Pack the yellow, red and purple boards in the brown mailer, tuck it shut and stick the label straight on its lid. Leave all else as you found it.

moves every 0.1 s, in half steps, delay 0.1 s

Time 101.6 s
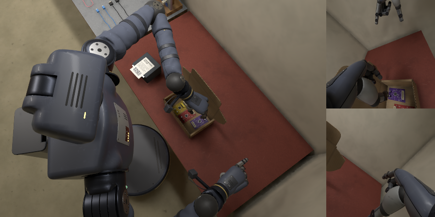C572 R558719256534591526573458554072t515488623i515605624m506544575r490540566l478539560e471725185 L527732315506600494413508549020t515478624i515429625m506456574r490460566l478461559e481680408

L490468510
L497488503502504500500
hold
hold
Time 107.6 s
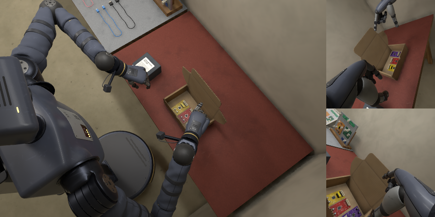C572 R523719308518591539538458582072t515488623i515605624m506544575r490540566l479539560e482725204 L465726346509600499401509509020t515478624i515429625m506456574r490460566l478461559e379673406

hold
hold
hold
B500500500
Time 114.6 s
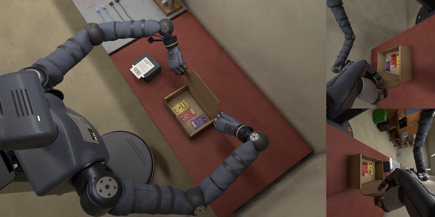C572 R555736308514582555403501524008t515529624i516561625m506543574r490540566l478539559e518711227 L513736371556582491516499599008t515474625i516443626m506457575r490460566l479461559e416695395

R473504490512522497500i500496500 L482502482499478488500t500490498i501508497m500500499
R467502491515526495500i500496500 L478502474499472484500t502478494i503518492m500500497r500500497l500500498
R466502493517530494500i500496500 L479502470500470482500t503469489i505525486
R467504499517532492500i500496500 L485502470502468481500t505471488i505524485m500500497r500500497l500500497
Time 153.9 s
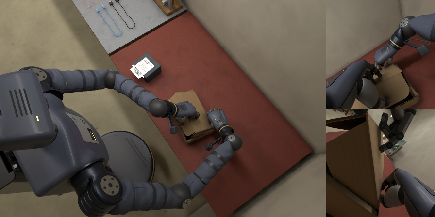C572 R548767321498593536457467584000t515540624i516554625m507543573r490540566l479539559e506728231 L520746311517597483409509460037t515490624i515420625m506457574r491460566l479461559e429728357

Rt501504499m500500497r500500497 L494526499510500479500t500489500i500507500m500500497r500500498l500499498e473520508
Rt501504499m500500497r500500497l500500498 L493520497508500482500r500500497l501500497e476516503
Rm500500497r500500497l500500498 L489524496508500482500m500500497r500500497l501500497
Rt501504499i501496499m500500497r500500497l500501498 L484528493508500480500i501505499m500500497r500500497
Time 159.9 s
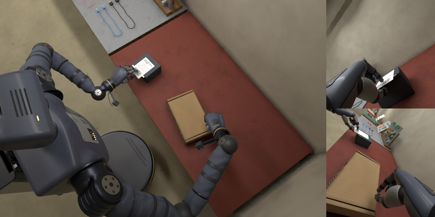C572 R540750309496599517479483596000t515538625i516556626m506544574r490540566l479539560e508721214 L450761381557564551452577457006t515469624i516439626m506456574r490460566l479461559e348717387

Lt500496500i501506500
Lt500496500i501506500
Lt500496500
Lt500495500i500501499
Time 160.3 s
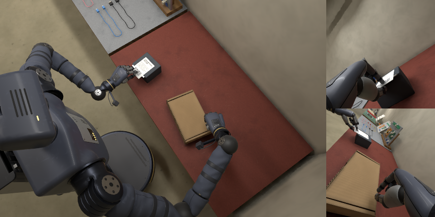C572 R540750309496599517479483596000t515538625i516556626m506544574r490540566l479539560e508721214 L450761381557564551452577457000t515465624i516445627m506456574r490460566l479461559e348717387

Lt500494500
R500500500 Lt500496499i501507498
Lt501492497i502513497m500500498r500500499l500500499
Lt501491497i502514496m500500497r500500497l500500497
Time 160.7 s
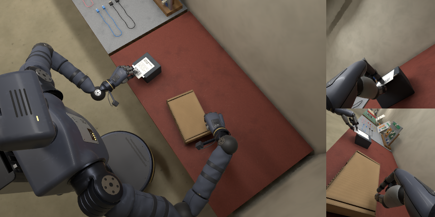C572 R540750309496599517479483596000t515538625i516556626m506544574r490540566l479539560e508721214 L450761381557564551452577457000t515464625i516445626m506456574r490460566l479461559e348717387

L500500502t501492497i502510497m500500497
L500494500t501491497m500500497r500500497
L500478500t501491497i502509497r500499498l500499498
L500456498t500490497i501510496m500500498r500499498
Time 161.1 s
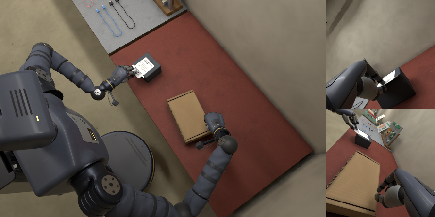C572 R540750309496599517479483596000t515538625i516556626m506544574r490540566l479539560e508721214 L450759381557564551452577457000t515463624i517448626m506456570r490460562l479461556e348717388

L500428498t500491497i501511496m500500498r500499498l500499498e494468520
L503410497t501490497i502511496m500500497r500499498
L531422483502502498500t502489496i502511496r500499498l500500498
L560446466505506493500t502488496i502513495m500499498r499499498
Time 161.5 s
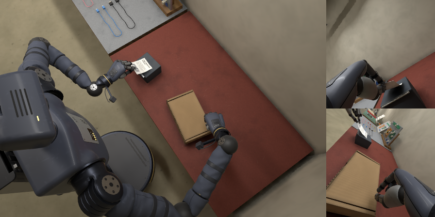C572 R540750309496599517479483596000t515538625i516556626m506544574r490540566l479539560e508721214 L451744381557564551452577457000t515461624i518451625m506456567r490458560l478459554e347711391

L572470456504508491500t502485495i502514494m500499498l500499498
L566484455504506491500t502484494i502515493r500499498e563550486
L548492465503506493500t503482494i503516493m500500498
L529496475503504495500
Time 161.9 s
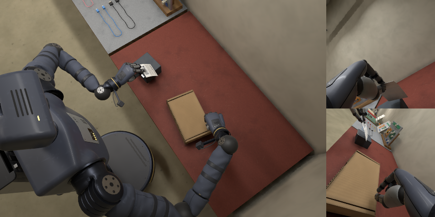C572 R540750309496599517479483596000t515538625i516556626m506544574r490540566l479539560e508721214 L465738372563559550455581462000t515461624i517451625m506455565r490457558l478459552e358721389

L531498473502506498500
L544496460502508498500
L564494445502510498500t503484494i503518492m500499499r499500499l500500499e565536478
L573492433502512498500e578536475
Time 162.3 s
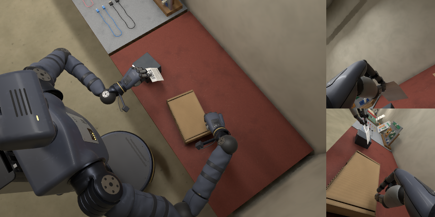C572 R540750309496599517479483596000t515538625i516556626m506544574r490540566l479539560e508721214 L474737365567557548455582465000t515460624i517450625m506455564r490457557l478459552e366726386

L577490430500514500500e583532469
L577488430500512502500e585528467
L579488430499512504500e586522463
L579488430499512506500e586516463
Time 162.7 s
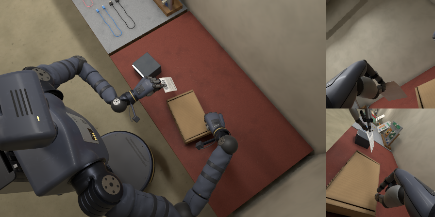C572 R540750309496599517479483596000t515538625i516556626m506544574r490540566l479539560e508721214 L490735350570557542452582469000t514460624i517450625m506455563r489457556l478459551e384733380

L579488431499512506500e584510461
L580490433497512507500e583504459
L580488433497512505500e583498457
L580490433497512505500e578494454
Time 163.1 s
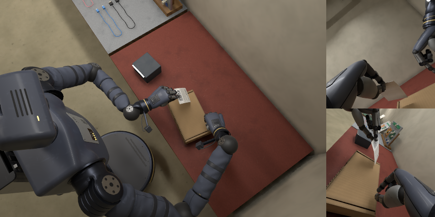C572 R540750309496599517479483596000t515538625i516556626m506544574r490540566l479539560e508721214 L508733335571561535445579473000t514460624i517450625m506455563r489457556l478459551e402736371

L569492442497510507500e567492459
L552494458497506505500e550490467
L530496477498504502500
hold
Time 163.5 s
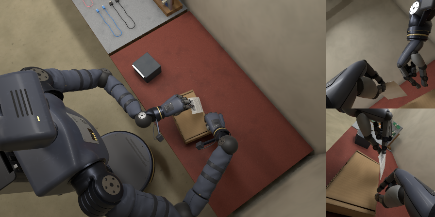C572 R540750309496599517479483596000t515538625i516556626m506544574r490540566l479539560e508721214 L521732323570564530441577475000t514460624i517450625m506455563r489457556l478459551e417734362

Lt504484494i503517493
hold
hold
hold
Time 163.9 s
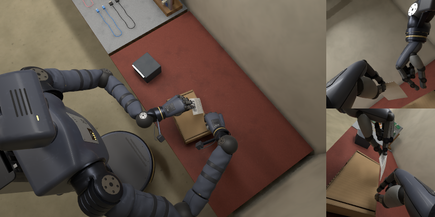C572 R540750309496599517479483596000t515538625i516556626m506544574r490540566l479539560e508721214 L521731323571564530441577475000t515460624i518451625m506455563r489457556l478459551e418734361

L500510500489494496500
L500520500478486493500t504483493
L500524502474484491500
L500524500476484491500
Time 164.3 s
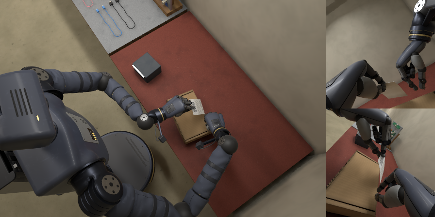C572 R540750309496599517479483596000t515538625i516556626m506544574r490540566l479539560e508721214 L522734323571565527445575464000t515460624i518451625m506455563r489457556l478459551e417736358

L498524500482488494500
L493522497491494498500
L487520495
L480518492
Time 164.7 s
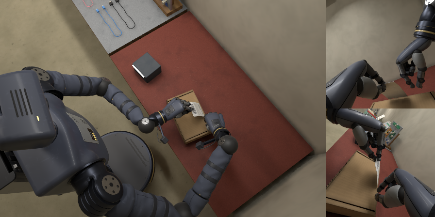C572 R540750309496599517479483596000t515538625i516556626m506544574r490540566l479539560e508721214 L521739323571566525450572452000t515460624i518451625m506455563r489457556l478459551e415740353

L476520491e484508501
L473524490e484508501
L475528489t505482493e482510500
L475532489e481512496
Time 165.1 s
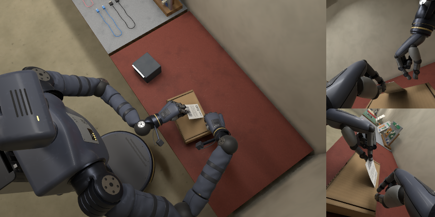C572 R540750309496599517479483596000t515538625i516556626m506544574r490540566l479539560e508721214 L516744321571565525450573452000t515460624i518451625m506455563r489457556l478459551e411742353

L480530492e483510496
R498500502 L487528495e487506497
R487502515 L491528496e489506496
R474506530500502500500 L491532496e489506496
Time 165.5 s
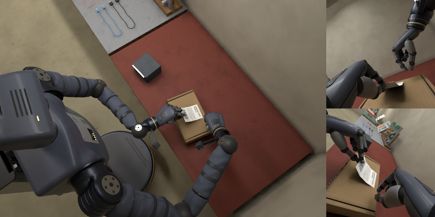C572 R540750310496599517479483596000t515538625i516556626m506544574r490540566l479539560e508721214 L512750319571565526450573452000t515460624i518451625m506455563r489457556l478459551e408744352

R464510543500504500500 L493532497e491504496
R461510547 L496528499e493504495
R459512548500502500500 L498518500e497502497
R464514543
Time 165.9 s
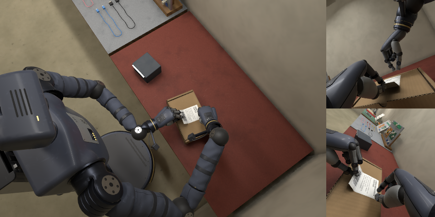C572 R532752319496599517481483597000t515538625i516556626m506544574r490540566l479539560e507724218 L511756319571565525450573452000t515460624i518451625m506455563r489457556l478459551e406745351

R474524532500502500500
R484530522
R494530510
R498524502 Lt506482493i502515494
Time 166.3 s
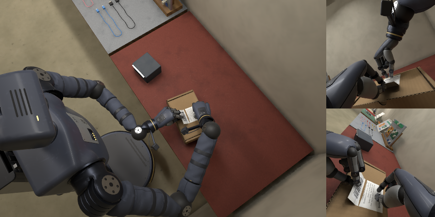C572 R527757325497599517482483597000t515538625i516556626m506544574r490540566l479539560e506727223 L511757319571565525450573452000t515460624i518451625m506455563r489457556l478459551e406745351

R500520500
R500522500 Lt505486495i502511496
R500524500 L505498503t502495499i501504499
L505494505t500501500i500499500
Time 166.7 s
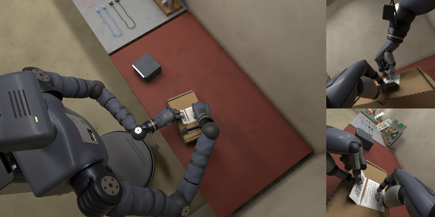C572 R528759325497598517482482597000t516539624i516556626m506544574r490540566l479539560e505728223 L511757319571565526450573452000t515460624i518451625m506455563r489457556l478459551e406745351

R498522502t499497501 L507494505t500502500i499498501
L505494505t500503500i500497501
R498522502500500500500t499496501 Lt500504500i500496501
L499496504t500512499i498487500m500501505r500500502l501502502
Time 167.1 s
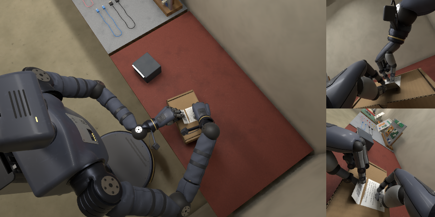C572 R528759325497598517482483597000t516540624i516556626m506544574r490540566l479539560e505728223 L511755319571565525450573452000t515464625i517447626m506455563r489457556l478459551e406744352

Rt499496501 L497496503498500500500t500515499i497484500m500502507r500502506l501502505
L496498501497500503500t501514499i498486500m500502507r500501505l500501504
Rt498495502 L495498497497500505500t501509498i499495499m500501505l500500503
L491498496497500505500t501505499m500501503r500500502l500500502
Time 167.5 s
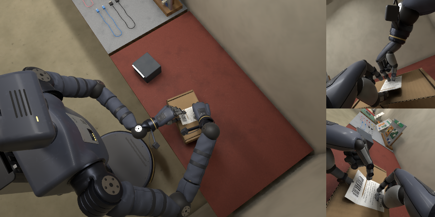C572 R528759325497598517482482597000t516539624i516556626m506544574r490540566l479539560e505728223 L511755320570566525450572451020t514479624i515432626m506457570r490459562l478460555e406744352

L490498494497500505500m500500502
Rt496493502 L490500492497500507500t501501500m500500502r500500502l501500502
L488500492495502507500t501500500m500499502r500500502
Rt495492502 L486500493496502509500t501499500l501500502
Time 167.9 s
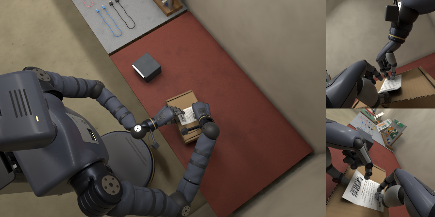C572 R528759325497598518482482597000t517541624i516556626m506544574r490540566l479539560e505728223 L510755319568569524447569450021t515482623i515434625m506457573r490459564l478461558e405745351

Rt495491502 L489502498496500511500t500494501
L489504496495500513500t499492501r500501501
Rt496490502 L486502493493500514500t499493501
L482502494495500513500
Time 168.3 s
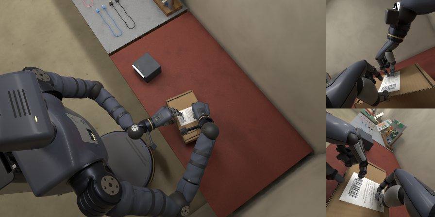C572 R527759325497598518482482597000t516540624i516556626m506544574r490540566l479539560e505728223 L506755317563575521442563448015t515476624i515433625m506456574r490459565l479461559e404745351

Rt496489502 L480502492494500511500r500500501e496502501
L480504494496500511500
Rt496489502 L489502496
Rt496488502
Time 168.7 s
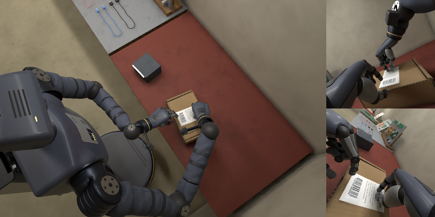C572 R527759325497598518482482597000t515540624i516556626m506544574r490540566l479539560e505728223 L501755315556580519437557447013t515473625i515433625m506456574r490459566l479461559e403746351

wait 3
Rt496488503
Rt496487503 L507504503
hold
L507504503
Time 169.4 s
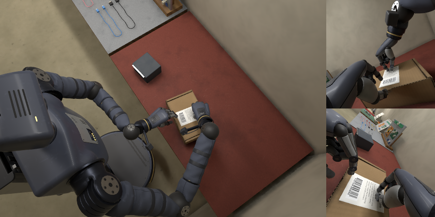C572 R527759325497598518482482597000t515539624i516556626m506544574r490540566l479539560e505728223 L501756315556580519437557447013t515473625i515433625m506456574r490459566l479461559e403746351

hold
Rt496486503
hold
R497522497 L500494508t500504500i500496500
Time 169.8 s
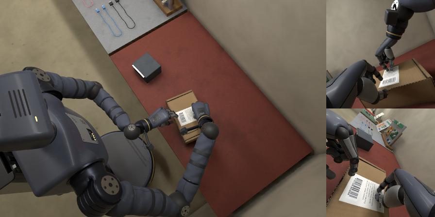C572 R527759325497598518482482597000t515539624i516556626m506544574r490540566l479539560e505728223 L501756315556580519437557447013t515473625i515433625m506456574r490459566l479461559e403746351

R482516492498498500500 L492476520
R466514483498496500500 L484464540500500502500t500506500i500494500
R452512476t500485502 L484464567503504503500t500506500i500494500e478482560
R445514471t505487502 L484470587505506505500e470472578
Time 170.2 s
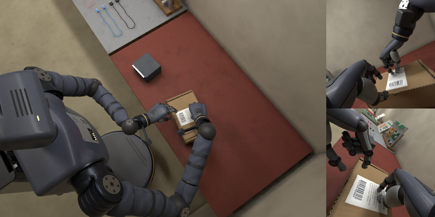C572 R523759324498598518481482596000t508536625i516556626m506544574r490540566l479539560e504729221 L499751321556581519436556447020t515478625i515428625m506456574r490459566l479461559e401745354

R443514474t506489502 L488476595507508505500t500507500i500493500e465464583
R445506475t508492502 L490482584507508505500t500505500i499496500e465464573
R456488479t509494502 L493488563507508505500t500506500i499494500
R477464478t509489501i499507500 L493490544505506503500i500497500
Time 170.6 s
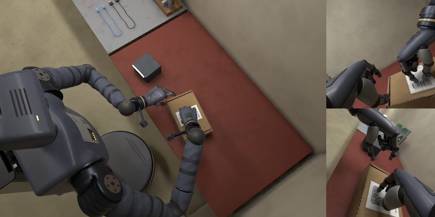C572 R512758319498598517481483597005t512530626i516556626m506544574r490540566l479539560e500730213 L496746340554582520432556454031t515485625i515421625m506456574r490459566l479461559e394739370

R504432472t504494499i499509499 L493492534505506503500
R525414464t499503499i499506500 L491492543507506503500t500504500i500497500
R536408457t497499498i499511500 L487490564509508504500i500497500
R536414459t497500499i499507500 L486488577509510504500e458450558
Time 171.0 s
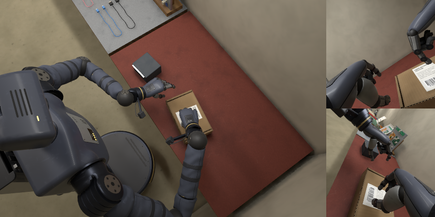C572 R514744312497598517481482597014t517525625i516564625m506544574r490540566l479539560e503724208 L495744349553582521428557460037t515489625i515418625m506456574r490459566l479461559e390734378

R529428465t499490499i500513500 L487486570509508504500e462450551
R521450475t500486500i500515500 L491490553507506503500e471464535
R512474487t500487500 L495494526
hold
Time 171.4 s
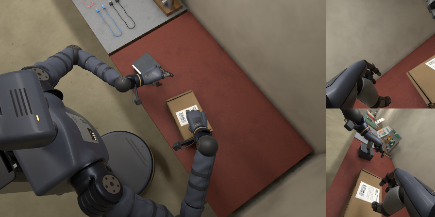C572 R519730306497598517481482597033t515514625i515580626m506544574r490540566l479539560e508716204 L492741362552582522425557467039t514491625i515416625m506456574r490459566l479461559e382724388

R502502500
hold
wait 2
R500500500 L498502498
L496502499
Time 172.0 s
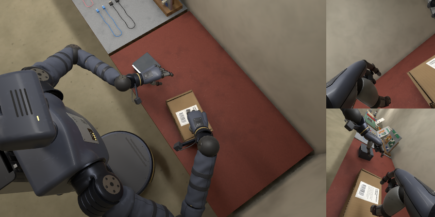C572 R519730305497598517481483597040t515509624i515584625m506544574r490540566l479539560e508716204 L492741362552582522425557467039t514491625i515416625m506456574r490459566l479461559e381724389

hold
hold
R498502502t500501500i500499500
R492518510t500505500i500495500
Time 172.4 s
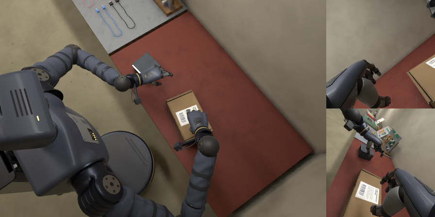C572 R519730306497598517481483597040t515509624i515584625m506544574r490540566l479539560e508716204 L492742362552582522425557467039t514491625i515416625m506456574r490459566l479461559e381724389

R484538520t500509500i500491500
R479550527t500511500i500488500
R478554529t500510500i500488500
R476556532500500500500t500510500i500488500
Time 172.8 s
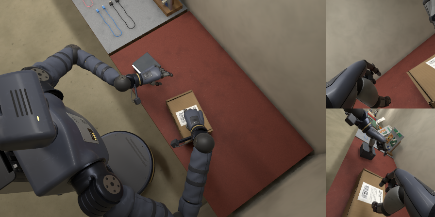C572 R516738310497598517481483597025t515519624i515573625m506544574r490540566l479539560e506720206 L492742362552582522425557467039t514491625i515416625m506456574r490459566l479461559e381724389

R476558530t500510500i500492500
R479554527t500509500i500494500
R484552522t500503499i500495499r500500499
R489548515t501512496i502485495m500500498r500501498l500501498
